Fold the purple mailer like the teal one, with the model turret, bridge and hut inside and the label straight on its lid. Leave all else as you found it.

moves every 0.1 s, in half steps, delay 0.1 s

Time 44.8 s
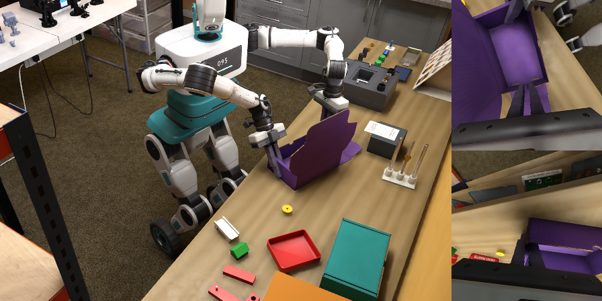C540 R558760527534582454581500559009e488660520 L598742560500600490456509589013e606684641

L472492498492538503500
L474494496494538502487
L475496492494536500500
L475498488494536500500
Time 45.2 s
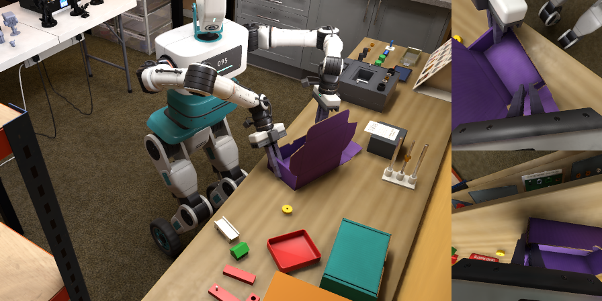C540 R558760527534582454581500559009e488660520 L591740560495599485486514598013e607685643

L481500485496536500500
L482500481496538500500
L482500477496538500500
L482500477494536500500
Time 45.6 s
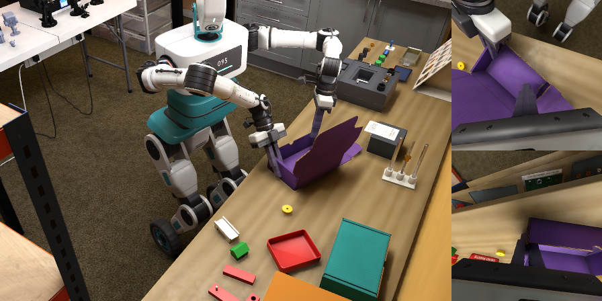C540 R558760527534582454581500559009e488660520 L588739557491598484510517598000e606685641

L484500477494536500500
L484502477494538498500
L484502477494538498500
L484500475494536498500e494500480
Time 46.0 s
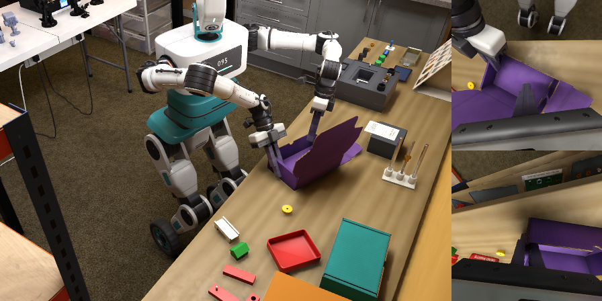C540 R558760526534582453581500559009e488660520 L584740552487598483538520590000e605687636

L482500471494536498500e492496477
L479500466494536498500
L472500452496536498500
L465500439496536498500
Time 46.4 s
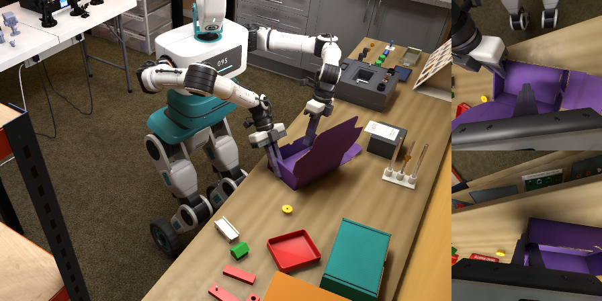C540 R558760527534582453581500559009e488660520 L578739543482597484564524573000e602687627

L456502431498532498500
L450502430498526498500
L445504436498516498500
L446508450
